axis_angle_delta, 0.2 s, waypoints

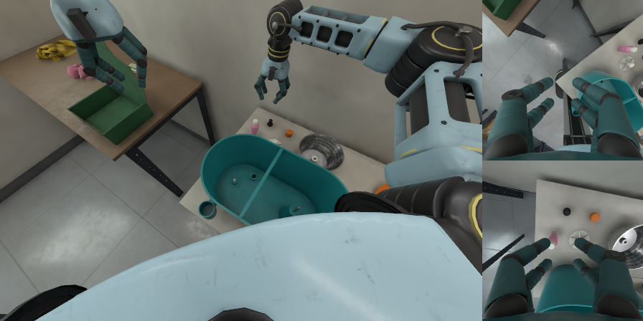R 552 -261 211, 0 0 -100, -64 -77 0, 34, tips 19 -25 131, 19 25 131, -19 25 131, -19 -25 131. L 491 118 394, 0 0 -100, 0 -100 0, 27, tips 19 22 131, 19 -21 131, -19 -21 131, -19 22 131. Base. Camera 117 -19 612, 45 -14 -88, -29 -96 0

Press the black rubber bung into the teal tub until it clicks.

right position: 0.8 -0.8 -2.5; rotation: 0.00 -0.02 1.00 24.0; gripper: 3.5; thumb: 0.0 0.0 0.0; index: 0.0 0.1 0.0; middle: 0.0 0.1 0.0; ring: 0.0 -0.1 0.0
left position: 0.0 0.0 0.0; rotation: -0.37 -0.92 0.13 0.1; gripper: 2.8; thumb: 0.0 0.1 0.0; index: 0.0 0.0 0.0; middle: 0.0 0.0 0.0; ring: 0.0 0.0 0.0
base: 0.0 0.0 0.0
